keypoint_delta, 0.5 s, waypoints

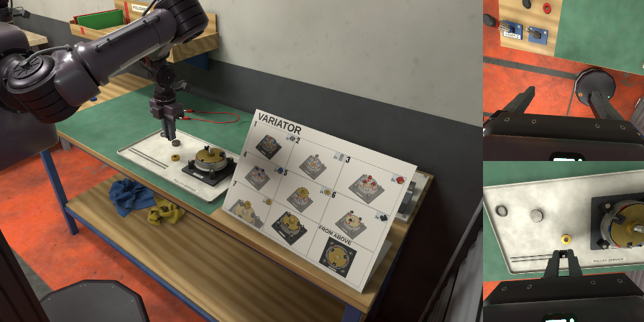R -236 559 990, 0 100 0, 79 0 -61, 15. L -793 380 1194, 0 100 0, 86 0 -52, 110. Base. Camera 661, 0 56 83, 100 0 0

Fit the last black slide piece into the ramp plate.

R605497419512499489488499507 L500500500 B500500500
